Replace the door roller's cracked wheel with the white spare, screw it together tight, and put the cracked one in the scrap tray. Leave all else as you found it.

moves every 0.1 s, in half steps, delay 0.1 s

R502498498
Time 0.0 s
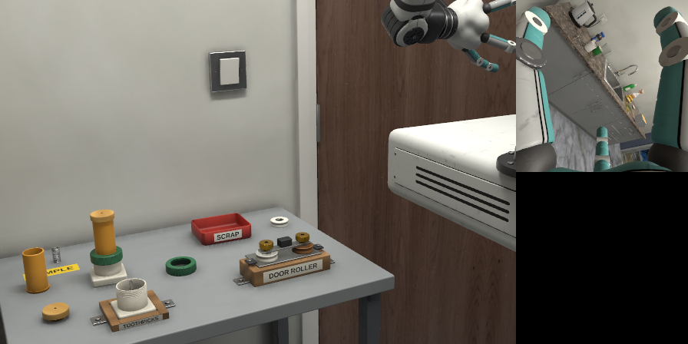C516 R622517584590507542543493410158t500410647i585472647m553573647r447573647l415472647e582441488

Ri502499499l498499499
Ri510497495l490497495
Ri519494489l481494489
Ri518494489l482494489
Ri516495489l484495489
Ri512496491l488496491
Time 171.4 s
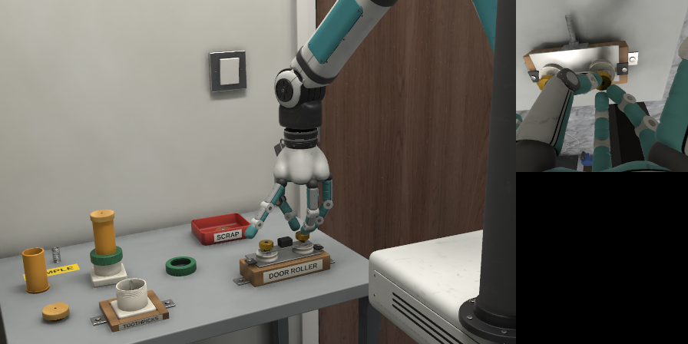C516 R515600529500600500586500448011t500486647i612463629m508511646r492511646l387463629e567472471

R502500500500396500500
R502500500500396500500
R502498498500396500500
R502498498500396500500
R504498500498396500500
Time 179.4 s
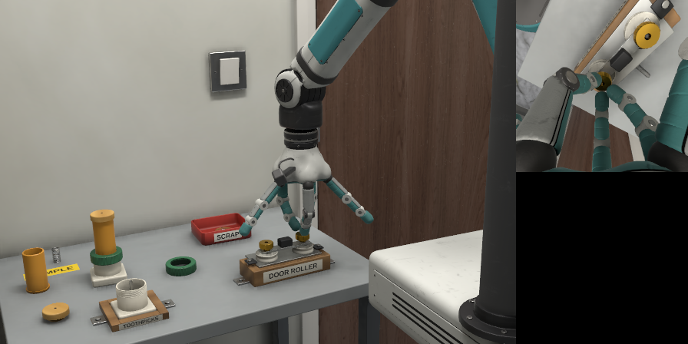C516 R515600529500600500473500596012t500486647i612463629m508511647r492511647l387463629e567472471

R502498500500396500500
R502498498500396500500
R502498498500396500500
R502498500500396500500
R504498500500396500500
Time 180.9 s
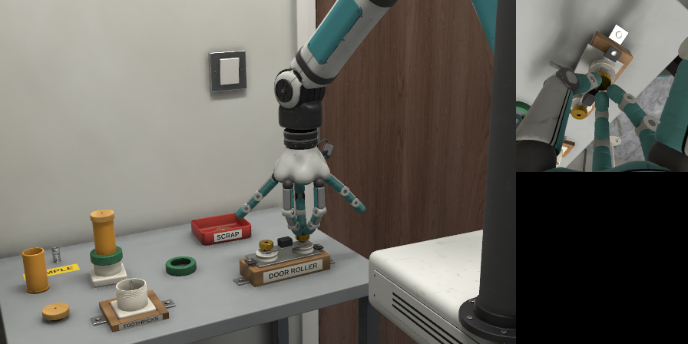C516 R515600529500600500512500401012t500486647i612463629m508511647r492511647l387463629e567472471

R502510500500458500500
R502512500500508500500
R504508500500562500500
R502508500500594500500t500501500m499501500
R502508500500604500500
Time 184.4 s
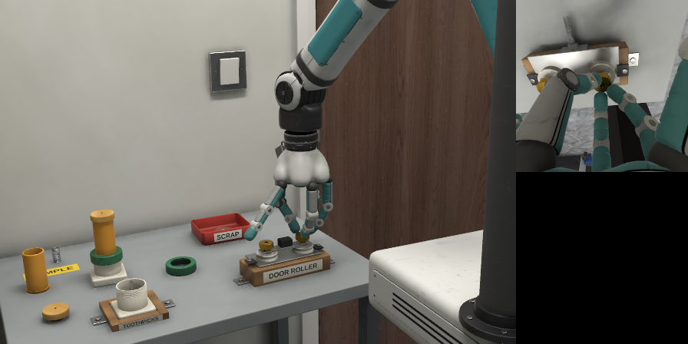C516 R514601529500600500581500441013t500486647i612463629m509511646r490511647l387463629e566472471

hold
hold
R502498500500456500500
R502500500500412500500
R502500500500398500500
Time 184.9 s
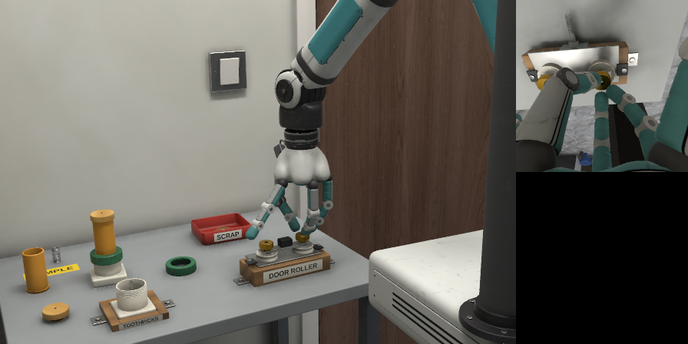C516 R515600529500600500588500453012t500486647i612463629m508511646r491511647l387463629e567472471

R502498498500396500500
R502498498500396500500
R504498500500396500500
R504498500498396500500
R502498500498396500500
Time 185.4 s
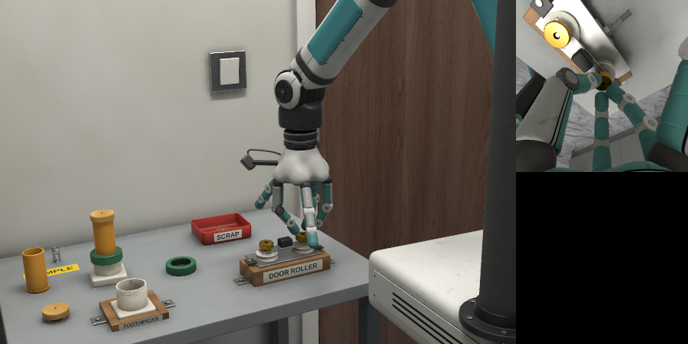C516 R515600529500600500588499548012t500486647i612463629m508511646r491511647l387463629e566472471

R502498500500396502500
R502498498500396502500
R504498498500396500500
R502498500500396500500
R502498500500398500500
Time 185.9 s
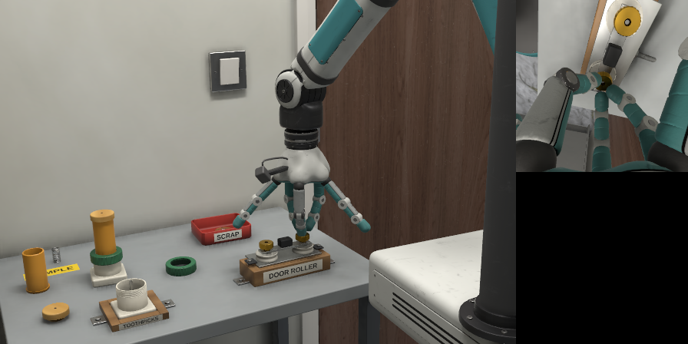C516 R515600529500600500508500600012t500486647i612463629m508511646r491511647l387463629e567472471

R502498500500398500500
R502498498500396500500
R502498498500396500500
R504498500500396500500
R504498500500396500500
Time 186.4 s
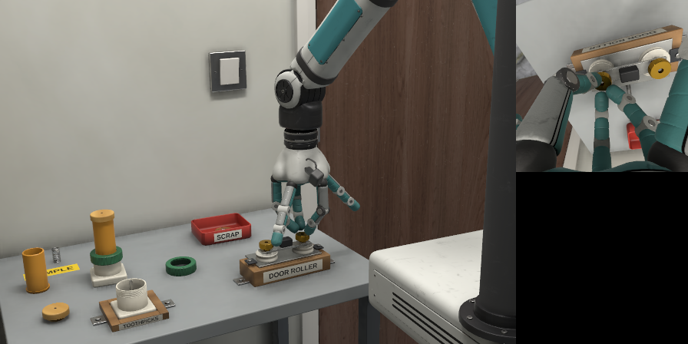C516 R514600529500600500421500561012t500486647i612463629m508511646r491511647l387463629e567472471

R502500500500396500500
R502500498500396500500
R502498498500398500500
R502496498500398500500
R502498500500396500500
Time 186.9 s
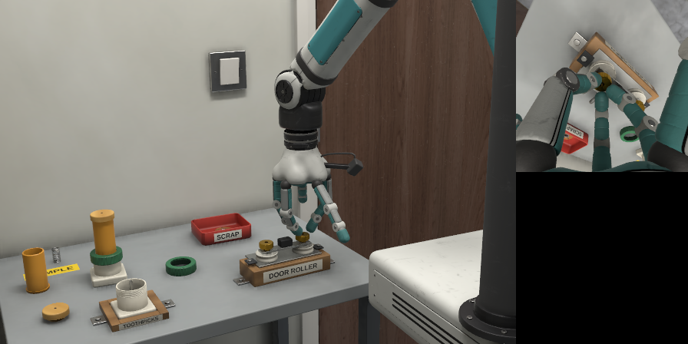C516 R515601529500600500406500467012t500486647i612463629m508511646r491511647l387463629e566472471

R504498500500396500500
R504498500500396500500
R502498498500396502500
R502498498500396502500
R504498500500396500500
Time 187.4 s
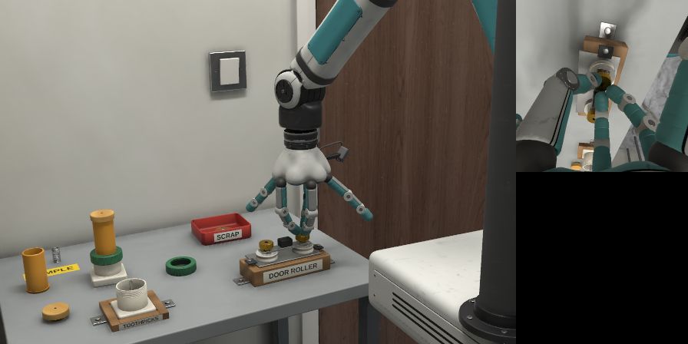C516 R514600529500600500477500403012t500486647i612463629m508511646r491511647l387463629e567472471

R502498500500398500500
R502504500500424500500
R502512500500466500500
R504512498500520500500
R502508500500572500500m501501501
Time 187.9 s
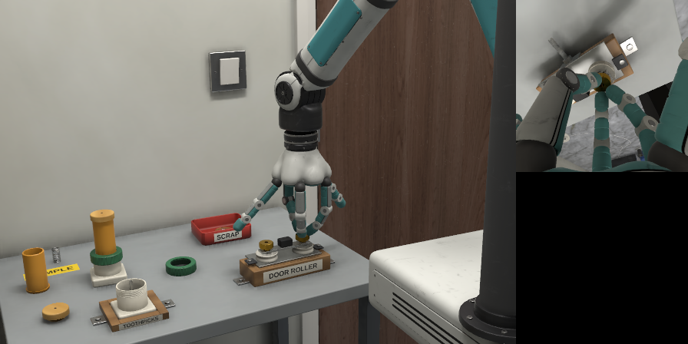C516 R515601529500600500549500413011t500486647i612463629m507510646r491511647l387463629e566472472

R500508500500598500500t500501500
R502508500500606502500m501502502
R502508500502608502500m501502502
R502508500502606500500m501503503
R502508500500606500500
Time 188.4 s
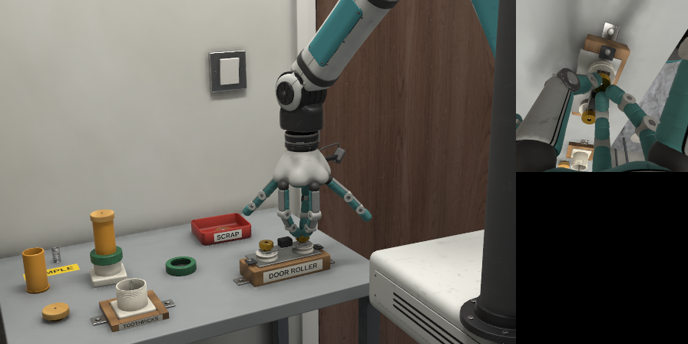C516 R515601529500600500467500405011t500486647i612463629m508510645r492512647l387463629e566472471

R502508502500606500500
R502508502500606500500m502504503
R502508502500606500500m502504503
R504508502500608500500m502505503
R504508502500608500500t500499500
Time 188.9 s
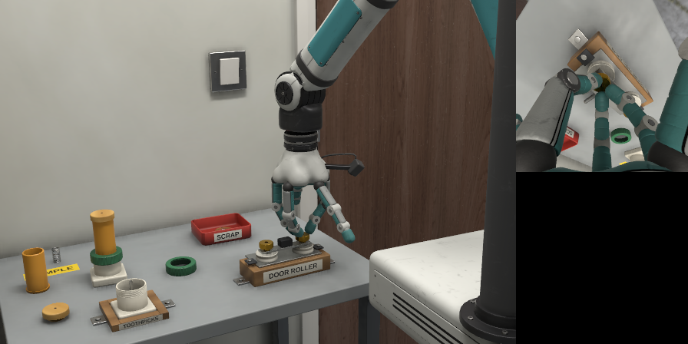C516 R514601529500600500403500475010t500487647i612463629m508509646r491511647l387463629e566472472

R504508502500606498500m502506503
R506508499500606498500
R506508499500606498500m502506503
R506508499500606498500
R504508500500606498500m502506504
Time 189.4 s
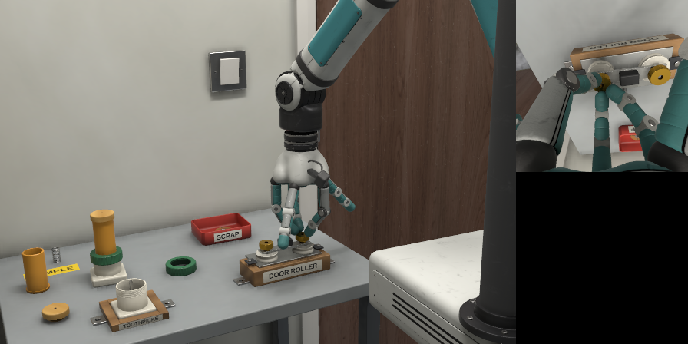C516 R514601529499600500427500568012t500486647i612463629m508510646r491511647l387463629e566472472

R504508498500606498500m502507504
R506508497500606500500
R506508497500606500500m502508504
R506508497498608498500
R506508497498608498500
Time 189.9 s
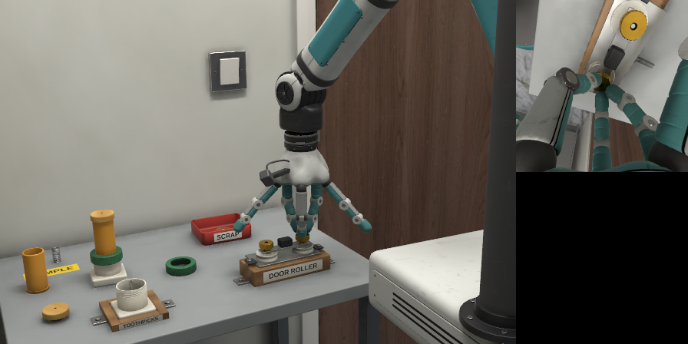C516 R514601530499600501517499599011t500486647i612463629m508510646r491511647l387463629e566472471

R506508497500606500500m503508504
R504508498500606500500m503509504
R504508498498606500500
R504508498498606500500
R504508496498606500500
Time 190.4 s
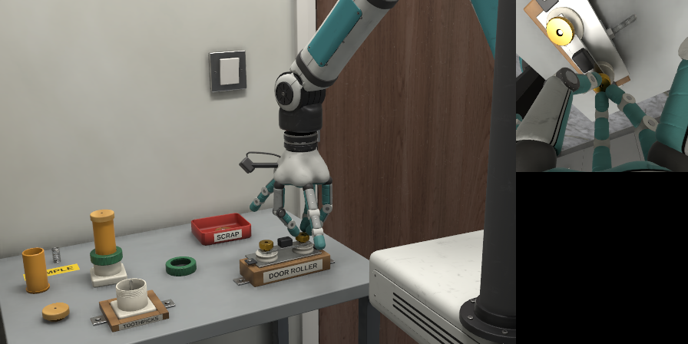C516 R514601530500600501592500539012t500486647i612463629m508510646r491512647l387463629e566472472

R504508496498606500500m503509505
R504508498500606500500m503509505r501499499
R504506498500594500500
R504500496498554500500m504510505
R504494498498518500500
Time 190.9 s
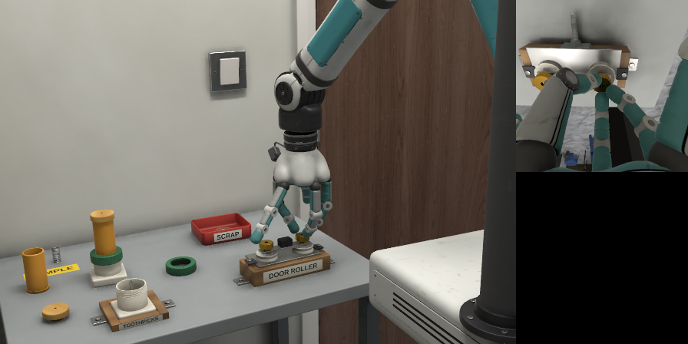C516 R514601530500600501585500448012t500486647i612463629m508511646r491512647l387463629e566472472

Rm502506502
Rm499495497
Rm498493496
Rm498494497
R502498498500488502500
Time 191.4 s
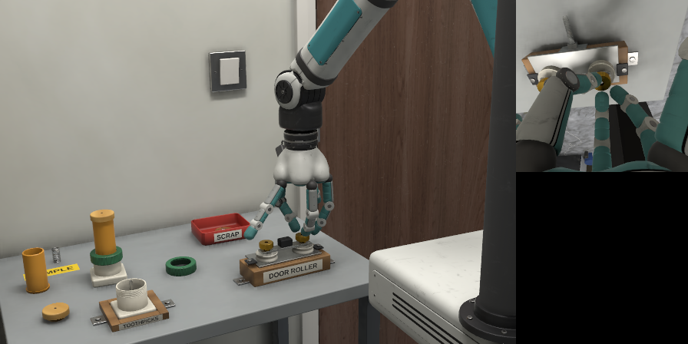C516 R515601529500600500581499441014t500486647i612463629m510515648r492511646l387463629e566472471

R502498498500450502500m499498499
R502498500500414500500
R502498500500400500500
R502498500500398500500
R504498498500398500500
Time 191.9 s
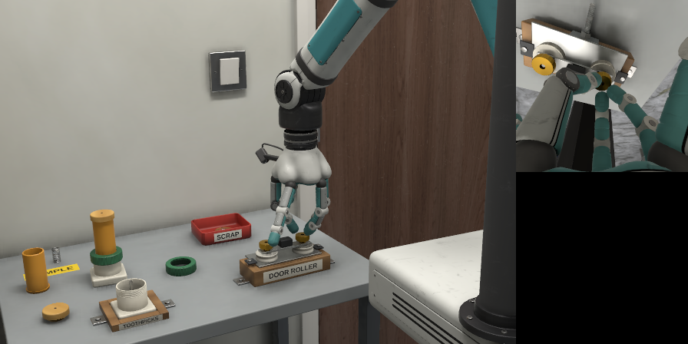C516 R514601529500600500600500493012t500486647i612463629m508512646r492511646l387463629e566472471

R504498498500398500500
R502498500500398502500
R502498500500400502500
R504498500500400500500
R502498500500398500500
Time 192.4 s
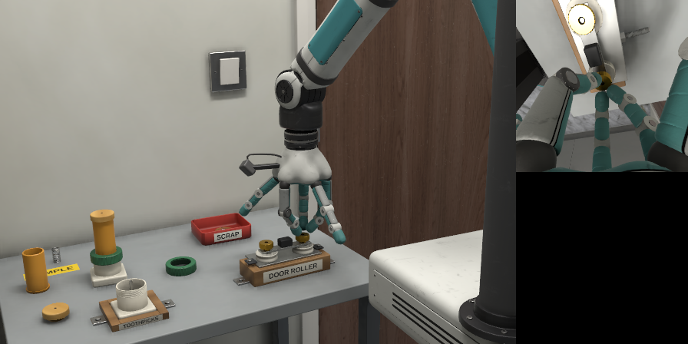C516 R515601529500600500562500578012t500486647i612463629m508512646r492511646l387463629e567472471

R502500498500398500500
R502500498500398500500
R502498500500398500500
R502498500500400500500
R504498500500400500500
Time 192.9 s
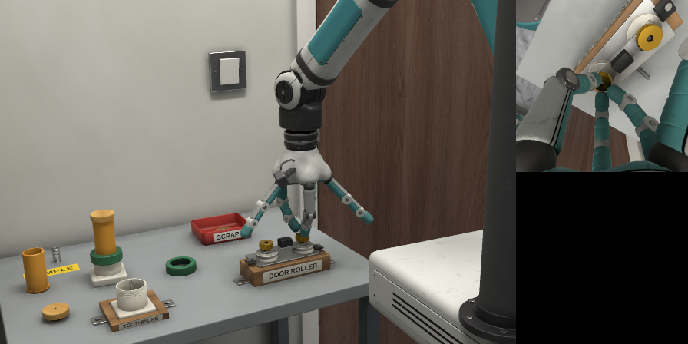C516 R515601529500600500470500595012t500486647i612463629m508512646r492511646l387463629e566472471

R504498498500398500500
R502498498500398500500
R502498500500398500500
R502502500500414500500
R502510500500454500500
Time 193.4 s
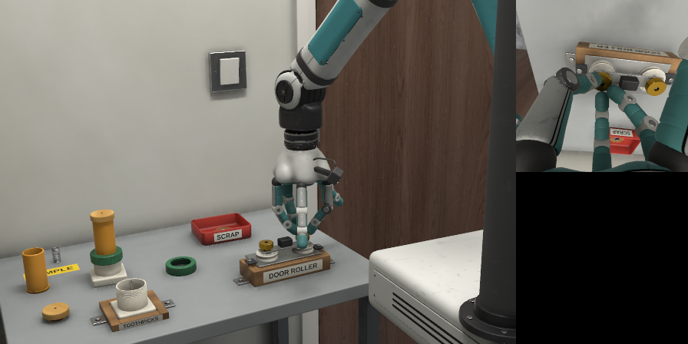C516 R515601529500600500404500528012t500486647i612463629m508512646r492511646l387463629e566472471

R502514498500504500500
R504512498500556500500r500501501
R506512497500590500500m500502502
R506510497498602500500t500501500r499503502
R506510497498604498500
